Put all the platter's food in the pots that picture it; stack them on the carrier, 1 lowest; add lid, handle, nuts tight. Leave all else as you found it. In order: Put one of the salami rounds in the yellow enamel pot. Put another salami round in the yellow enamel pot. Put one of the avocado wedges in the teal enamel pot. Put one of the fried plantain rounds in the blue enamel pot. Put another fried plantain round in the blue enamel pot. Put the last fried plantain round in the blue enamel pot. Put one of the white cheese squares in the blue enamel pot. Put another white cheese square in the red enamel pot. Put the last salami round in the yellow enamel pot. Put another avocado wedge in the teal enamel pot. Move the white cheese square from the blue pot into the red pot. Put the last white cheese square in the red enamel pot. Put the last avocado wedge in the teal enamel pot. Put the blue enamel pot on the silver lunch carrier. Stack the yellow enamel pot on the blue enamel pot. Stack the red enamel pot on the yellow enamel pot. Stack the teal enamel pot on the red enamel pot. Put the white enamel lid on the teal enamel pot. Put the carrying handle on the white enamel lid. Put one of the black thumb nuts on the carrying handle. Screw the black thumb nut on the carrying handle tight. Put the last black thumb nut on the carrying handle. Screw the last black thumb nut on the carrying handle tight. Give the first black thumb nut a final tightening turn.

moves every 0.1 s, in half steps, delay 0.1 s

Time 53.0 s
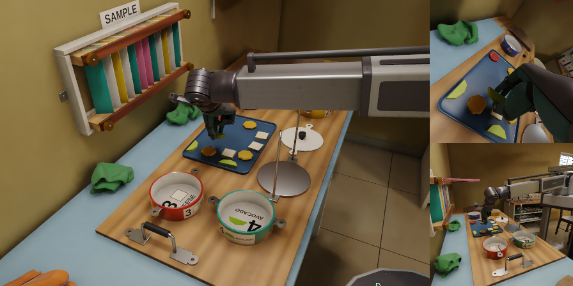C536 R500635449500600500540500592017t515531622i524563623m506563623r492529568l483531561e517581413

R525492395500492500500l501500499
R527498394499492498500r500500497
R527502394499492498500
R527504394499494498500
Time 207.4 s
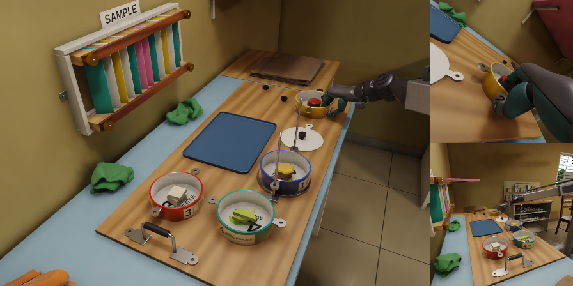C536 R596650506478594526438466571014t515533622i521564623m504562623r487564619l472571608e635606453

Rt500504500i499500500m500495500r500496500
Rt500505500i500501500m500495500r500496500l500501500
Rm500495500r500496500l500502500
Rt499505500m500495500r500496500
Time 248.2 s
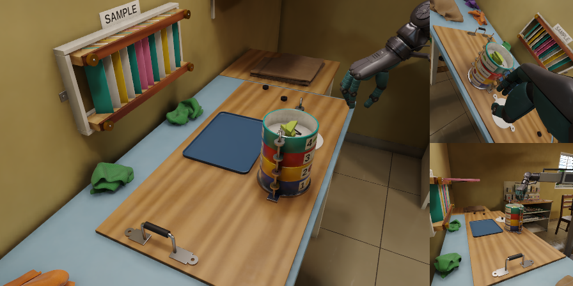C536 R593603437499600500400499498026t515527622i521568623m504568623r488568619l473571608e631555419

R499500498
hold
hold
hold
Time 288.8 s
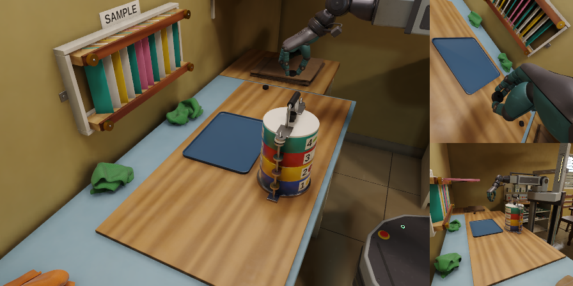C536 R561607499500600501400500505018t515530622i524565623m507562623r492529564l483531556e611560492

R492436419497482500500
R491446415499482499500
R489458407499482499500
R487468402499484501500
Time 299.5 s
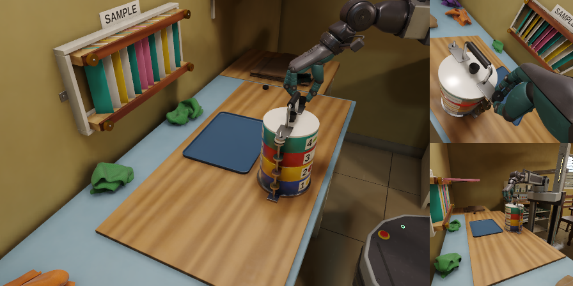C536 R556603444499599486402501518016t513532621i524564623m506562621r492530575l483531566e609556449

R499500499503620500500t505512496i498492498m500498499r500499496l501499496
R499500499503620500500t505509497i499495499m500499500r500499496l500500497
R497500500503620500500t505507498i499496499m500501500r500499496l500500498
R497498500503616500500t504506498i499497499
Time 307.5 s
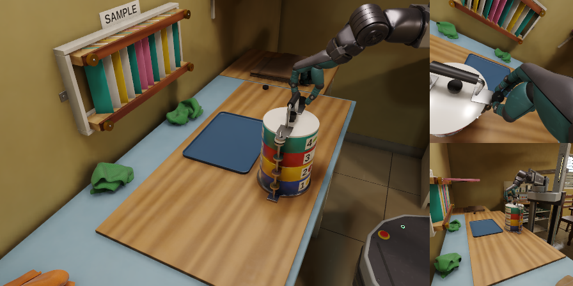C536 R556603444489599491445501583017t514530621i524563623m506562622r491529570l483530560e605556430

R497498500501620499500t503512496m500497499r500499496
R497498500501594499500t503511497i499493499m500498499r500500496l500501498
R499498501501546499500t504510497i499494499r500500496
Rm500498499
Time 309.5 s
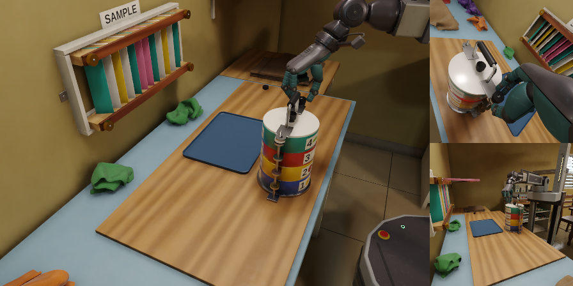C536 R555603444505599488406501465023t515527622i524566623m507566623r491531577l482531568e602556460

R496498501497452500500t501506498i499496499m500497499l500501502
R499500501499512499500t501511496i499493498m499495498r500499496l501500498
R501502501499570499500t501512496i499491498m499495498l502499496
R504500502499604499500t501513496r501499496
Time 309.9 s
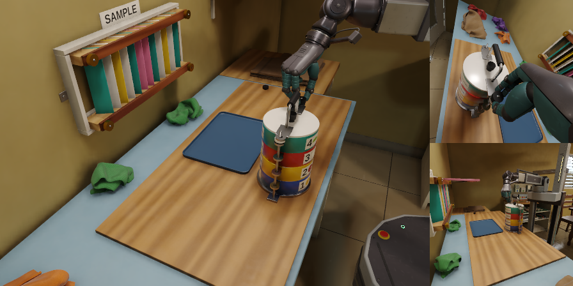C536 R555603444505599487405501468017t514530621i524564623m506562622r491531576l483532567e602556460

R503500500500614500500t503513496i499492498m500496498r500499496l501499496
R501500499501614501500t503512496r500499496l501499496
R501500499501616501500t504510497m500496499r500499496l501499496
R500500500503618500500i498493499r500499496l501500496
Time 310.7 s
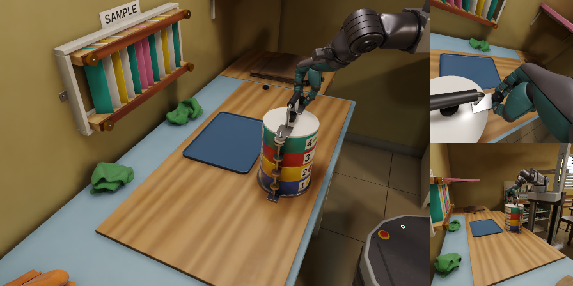C536 R556603444486599497483501599017t514529622i524562623m506561622r492528568l483530558e596556424

R497498500501550499500t500502500i500501500m500501500r500501501l500500501
R497500503501492499500t501501500i500501500r500501502
R497500505500434497500t502500499i500502500m500501500
R497500505500398497500m500501500r500500501
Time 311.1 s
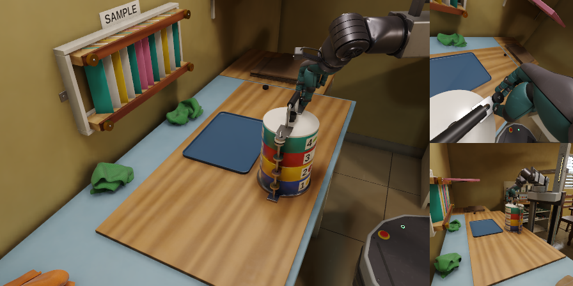C536 R556603444486599497483500599020t513528622i524564623m506563622r492529569l483530559e595556423

R497500505500384500500t501500499i500502500m500502500
R497500505499382501500t499497500i500504500m500505500
R498500504499382501500t499497500i500504500
R496498504499384501500i500504500r500500501l500500502
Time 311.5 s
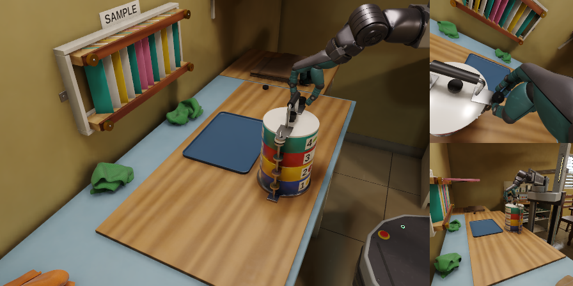C536 R556603444494599488414501551027t514525621i524568623m506567622r492529569l483530559e609556440

R494498503499384501500t501500500m500502501r500501503
R494500503497382500500t501504501i500495500m500499501r499502508l499502511
R494502503497382500500t501505501m500497501
R496500501496402501500t501505500m500496500
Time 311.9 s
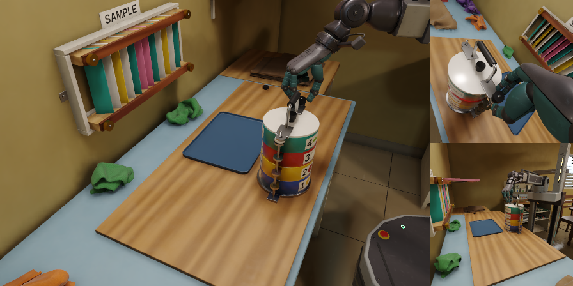C536 R555603444505599488405501468024t515528622i524566623m506567623r491531577l482531568e602555459

R496498501496446501500t501502499i500497499m501500500
R499500501497504500500t501508497i499494499m500498499r500500497l501500499
R501500501499566499500t501514495i499492498m500495498r501499496l501499496
R503500500500602500500m500495498r501499496l502499496
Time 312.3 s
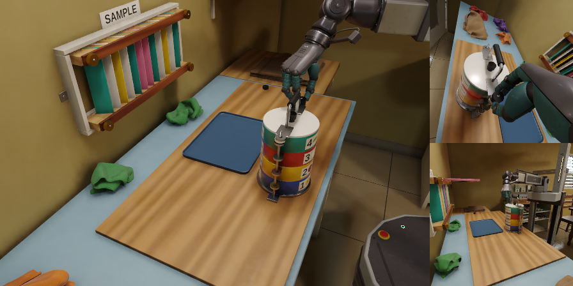C536 R555603444505599487406501466019t515530621i524564623m506564622r491531576l482531568e602556460

R501500501500614500500t502514495i498491498m500496498r500499496l502499496
R501500501500614500500t503516494i498490497m500494497r500499496l501500496
R500500500501616501500t504517494i498489497r500499496l501499496
R500498500503618500500r500499496l501500496
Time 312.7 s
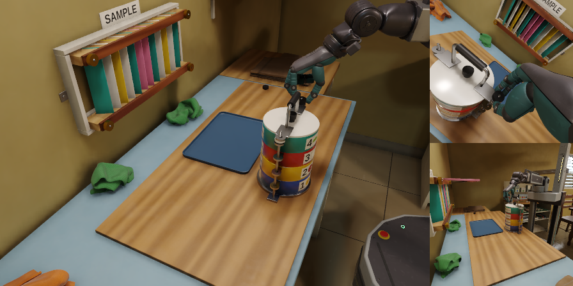C536 R556604444494599487412501548017t514531621i524563623m506563621r492530572l484530562e610556441

R499498501503620500500r500499496
R499498501503620500500r500499496l500500498
R499498501501620499500m499495499r500499496l500500498
R499498501503602497500
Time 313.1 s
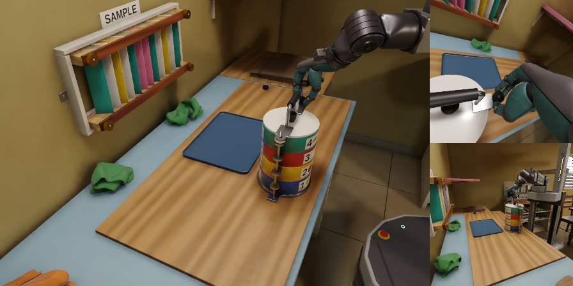C536 R556604443486599496481501598017t514530621i524563623m506563621r492528568l484530559e596556424

R497498503503556497500t505517494i498491498m500497499r500500496l500501499
R498498504501518499500t505515495l500501499
Rt506514495i498492498
Rt505513496i498493498m500498499r500501497
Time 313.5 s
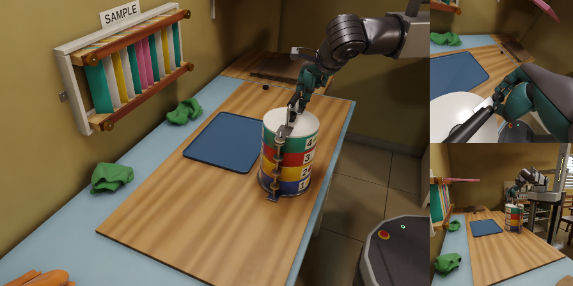C536 R556603443486599501506500600017t514530621i524563623m506563621r492528565l483531556e590556420

Rt503508498i499496499r500500499
Rt500502500i500499500m500499500r500500501
R497498505500480500500t499500500i501500500m500501500
R497498505499436499500i500501500
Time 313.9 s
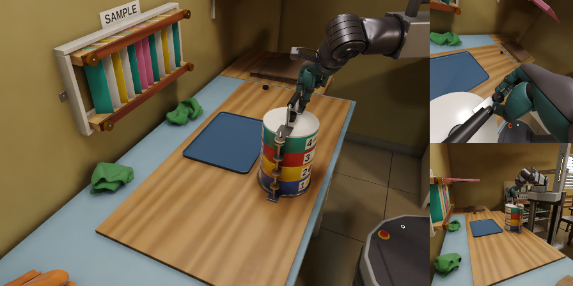C536 R556603444486599500500500600020t513528622i524563623m506563622r492528566l483531556e591556421

R498498507499400499500t500500499m500501500
R498500507500386500500i500502500m500502500
R498500504500382500500t500499499i500503500m500503500
R497500503499382501500m500502500
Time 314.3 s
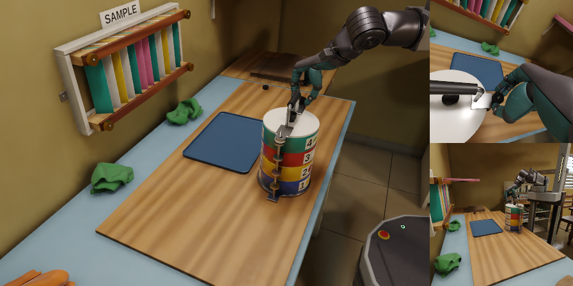C536 R556603444490599491437501578023t513527621i524565623m506565622r492528566l483531557e604556430

R496500504499382501500
R496500504499382501500t501499500i500502500m500501500r500500503l500499504
R494500503499382501500t502502501i499498500m500500501r499503512l499501514
R494500503496382501500t501504501i499497500m500498501
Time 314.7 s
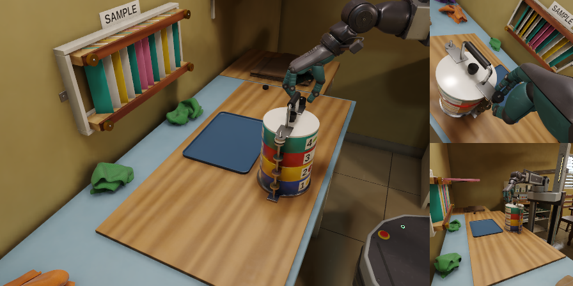C536 R556603444502599488400501491026t514526621i524567623m506567622r492529571l483530562e606555454

R494500503496398501500t501504501l499502509
R496498501496442501500t500501500i500501500m500501500
R499500501497498500500t501506498i500497499m500499499r500500499l500501500
R501500501499560499500t501514495i499493498m500495498r500499496l501500497
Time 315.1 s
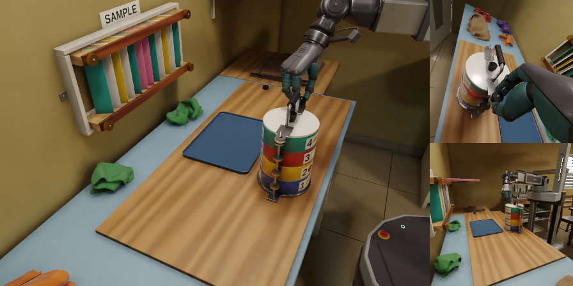C536 R555603444507599488413500451021t515529622i524566623m506566622r491532578l482532570e599556463

R503500500500600497500t502519493i499490498m500491497l502499496
R503500500500612500500r500499496l502499496
R500500500501614501500t505517494i498488498m500493498r500499496l501499496
R500500500501616501500r500499496l501499496
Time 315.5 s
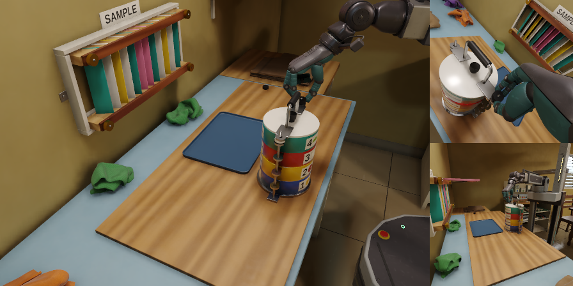C536 R556603444498599486403501526016t513532621i524564623m506562621r492530574l483531565e610556447

R499500499503618500500i498489497m500494498r500499496l501499496
R499500499503620500500t505514495i499492498m500496499r500499496l501500496
R497500500503620500500t504510497i499494499m500499500r500499496
R497500500503620500500t505508498i499495499r500499496l500500498
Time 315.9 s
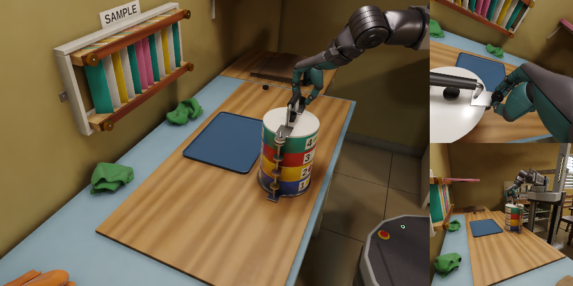C536 R556603444488599492449501586016t513531621i524564623m506562622r492529570l484530560e606556432

R496498501501606499500t505508498i499496499m500501500r500500496l500500498
R496498501503562497500t505507498i499497499r500500496
Rt504505499i500499500m500502501l500501501
Rt504504499m500501500r500501500l500501503
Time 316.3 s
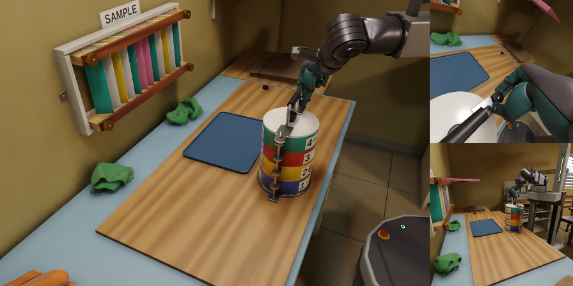C536 R556603444486599501506500600018t513529622i523563623m506563622r492529566l483530557e590556421

Rr500501502l500500505
Rt502503499i500499500r500500501l500500502
Rt500501500i499500500r500499499l500500499
Rt500499500i500501500l500500498
Rm500501500r500500498l501500498
Ri500501500m500502500
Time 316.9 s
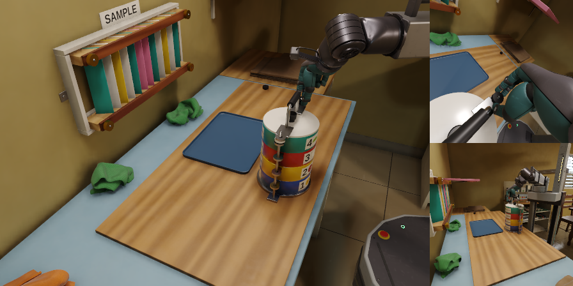C536 R556603444486599501506500600021t512527622i523564623m506563622r492529567l483531558e589556420

Rt501499500i500502500r500500499
Rt501497500i500504500m500504501
Rt502494500i500508500m500506501r500500503l500500502
Rt502496500i500506500r499501505l499501509
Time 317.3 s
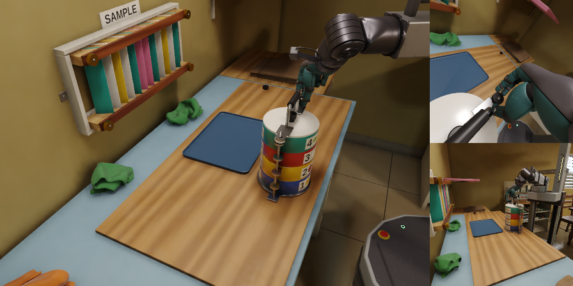C536 R556603444486599501506500600029t514524622i524568623m506568623r492529567l483531558e589556420

Rt501499500r499501505l499501507
Rl500500504
Rt500501500m500501500r500501503l500500505
R499492501r500501503
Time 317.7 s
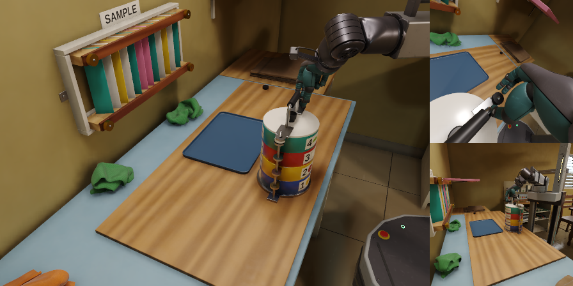C536 R556603444486599501506500600034t515523622i524572623m506571623r491530573l482531565e589556420

R499466501r500501503l500501505
R498446513t500499500i500502500m500502500r500501503
R496450541499498499500t500498500
R495466572500496497500m500502500l500501502
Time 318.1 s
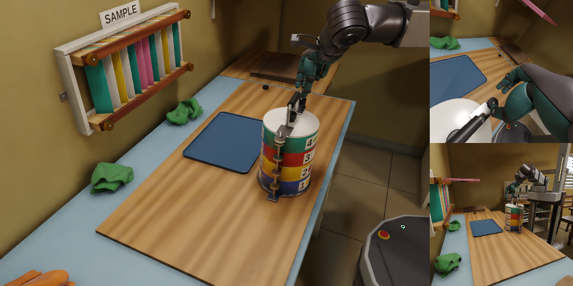C536 R556594447487599501506500600036t515522622i524573623m506573623r492531578l482532570e589548424

R492484596500494497500
R493496609500494497500
R494502613500494497500
R494506613500494497500
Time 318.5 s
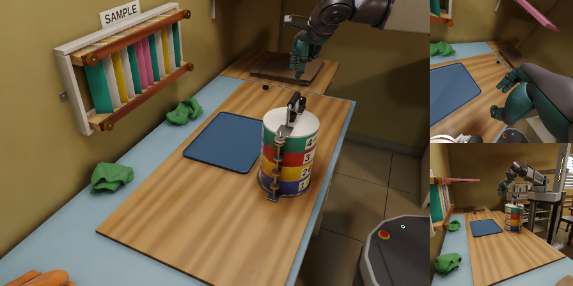C536 R554592469489599500501500600038t515521622i524574623m506574623r492532578l481532571e588546442

R492512611502494496500
R492520611503494497500
R493530609501496499500
R494538604500496497500
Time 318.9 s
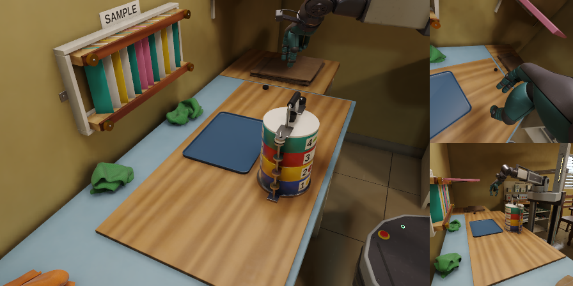C536 R553595490492600500497500600038t515521622i524574623m506574623r492532578l481532571e587548457

R493548600502494496500
R493556597503494497500
R493562595501494499500
R494566592501494499500
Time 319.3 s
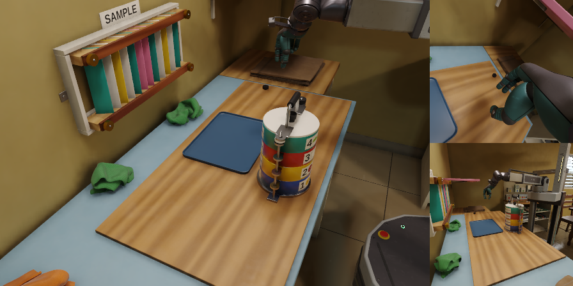C536 R552607514494600499493500600038t515521622i524574623m506574623r492532578l481532571e585558480

R495568590500494497500
R494568589500494497500
R492566590501496499500
R494566592503496497500
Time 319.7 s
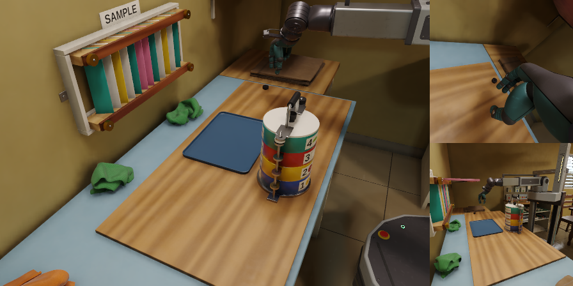C536 R551621534496600499489501599038t515521622i524574623m506574623r492532578l481532571e583570497

R495566590502494496500
R494568589500494497500
R494568589501494499500
R494564586501496499500
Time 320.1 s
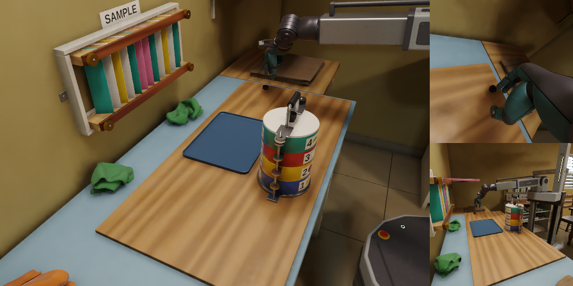C536 R550635553499600499484500599038t515521622i524574623m506574623r492532578l481532571e580582515

R495554572501496499500
R496540552501496499500
R497520527
R498506507
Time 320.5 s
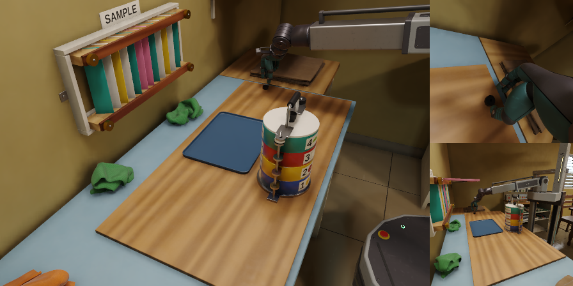C536 R549644565500600500482500598038t515521622i524574623m506574623r492532578l481532571e579590526

hold
hold
hold
hold
R499500496
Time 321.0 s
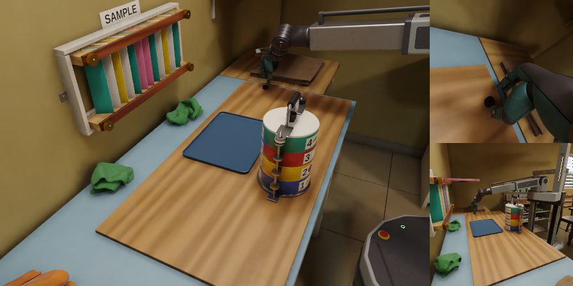C536 R550644565500600500482500598038t515521622i524574623m506574623r492532578l481532571e579590525

hold
hold
hold
R497510500
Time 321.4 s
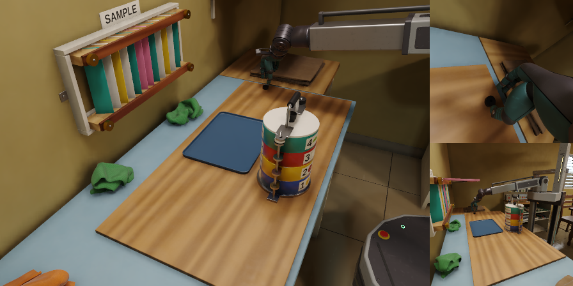C536 R550644564500600500482500598038t515521622i524574623m506574623r492532578l481532571e579590525

R497520500
R500528500
R500530500
R500528500
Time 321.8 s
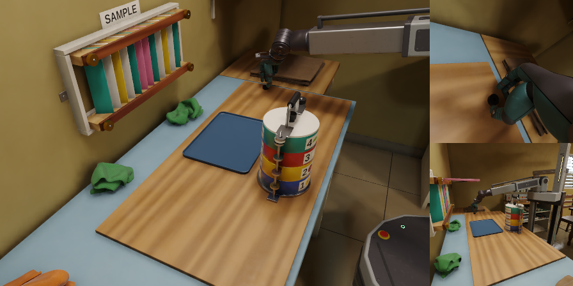C536 R550649564500600500482500598038t515521622i524574623m506574623r492532578l481532571e579593525

R499522499
R499512499
hold
hold
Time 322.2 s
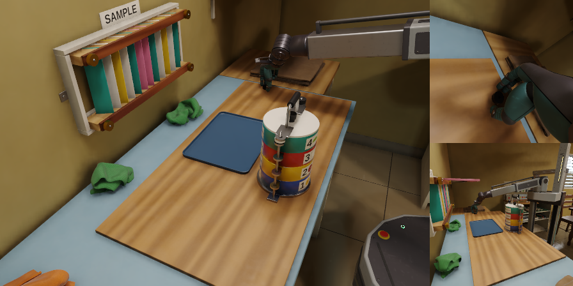C536 R549652564500600500482500598038t515521622i524574623m506574623r492532578l481532571e579597525

R500500500t500504500i500495500m500496500
Rt500506500i500493500m500495500
Ri500493500m500495500
Rt500505500i500493500m500495500
Rt500504500i500493499m500495500
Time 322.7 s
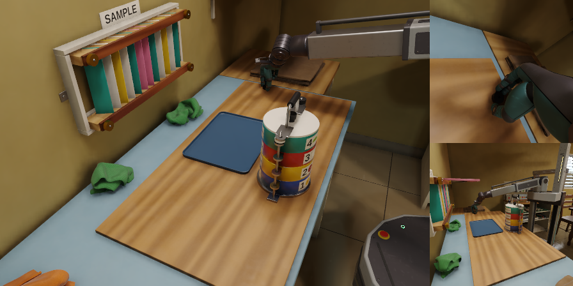C536 R549652564500600500482500598024t515527622i524566623m506568623r492532578l481532571e579597525

Rt500504500i500494499m500495500
Rt501500500i500499500m500495500
Rm500495500
Rt501500499m500495500
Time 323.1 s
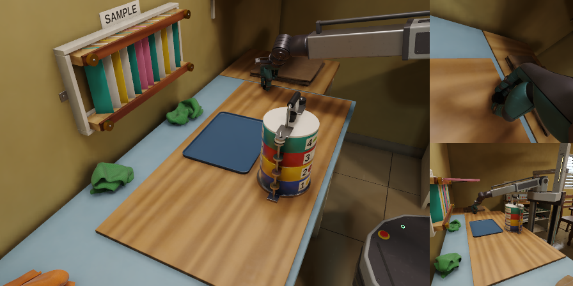C536 R549652564500600500482500598021t515527623i524564623m506562623r492532578l481532571e579597525

Rt500506498i499498499m500499499l501500500
Rt500512497i499496499m500498498r500499497l501500498
Rt501516496i499494499m500496497r500499496l502499496
Rt501512497r500499496
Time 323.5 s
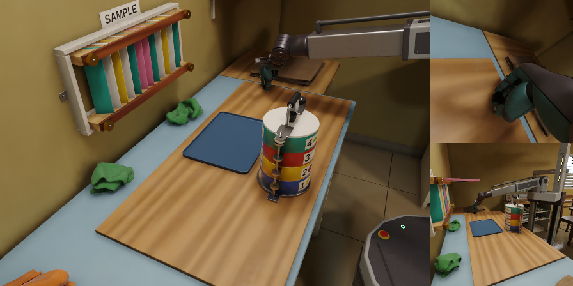C536 R549652564500600500482500598018t515530622i524564623m507563623r492531576l482532568e579597525

Rt501508498i499494499r500499496l502499496
Rr500499496l502499496
Rr500499496l501499496
Rm499496499r500499496l501499496
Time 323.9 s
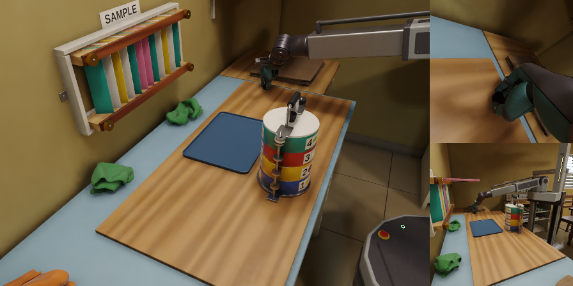C536 R549652564500600500482500598018t514529622i524563623m507562622r492530572l483530563e579597525

R499486499r500499496
R499460493500498500500r500499496l501500498
R496442471500490500500r500499496
R493438439500478500500
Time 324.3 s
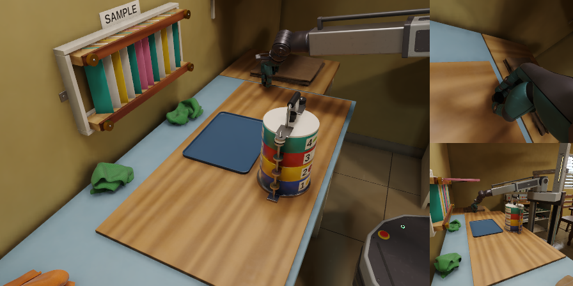C536 R549645562500600500479500598018t514529622i523563623m506562623r492528568l484530559e580591523

R492440416500472500500r500500497l500501499
R491440409500470500500
R491440409499468499500t501511497m500495498r500500497l500501499
R491442409499468499500t501512497i499494499
